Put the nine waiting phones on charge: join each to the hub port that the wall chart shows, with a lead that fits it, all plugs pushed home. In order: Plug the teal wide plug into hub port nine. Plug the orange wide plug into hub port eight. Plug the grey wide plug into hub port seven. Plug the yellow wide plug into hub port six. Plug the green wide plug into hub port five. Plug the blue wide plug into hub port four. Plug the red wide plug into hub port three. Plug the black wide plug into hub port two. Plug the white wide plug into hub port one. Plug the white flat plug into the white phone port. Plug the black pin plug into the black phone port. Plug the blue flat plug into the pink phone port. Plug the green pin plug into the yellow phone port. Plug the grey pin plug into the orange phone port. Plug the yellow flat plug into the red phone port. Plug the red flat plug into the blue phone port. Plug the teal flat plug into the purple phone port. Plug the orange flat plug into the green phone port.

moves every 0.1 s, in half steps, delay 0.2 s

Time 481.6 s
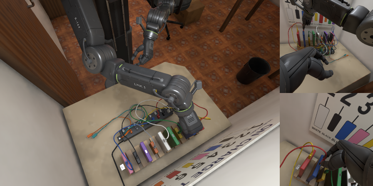C564 R546638283521597511544501410001t512530605i513549606m505538552r492536547l482535542e462607337 L493637356429566476460490591011t513477604i513444605m505463562r491466555l482467550e538636454

hold
hold
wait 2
R499502502502506493500t504520492
R499504502503510489500i503480492
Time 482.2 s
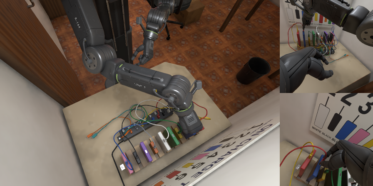C564 R546638283521597511544501410001t512530605i513549606m505538552r492536547l482535542e462607337 L493637356429566476460490591011t513477604i513444605m505463562r491466555l482467550e538636454

R499506502
Rt504520492i503480491
R499502502501502498500
R499504502
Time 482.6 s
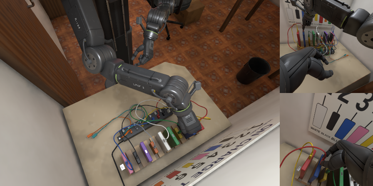C564 R546639283526596512540500408000t512530604i516549606m505538552r492536547l482535542e461608338 L493637356429566476460490591011t513477604i513444605m505463562r491466555l482467550e538636454

hold
R499504502
hold
hold
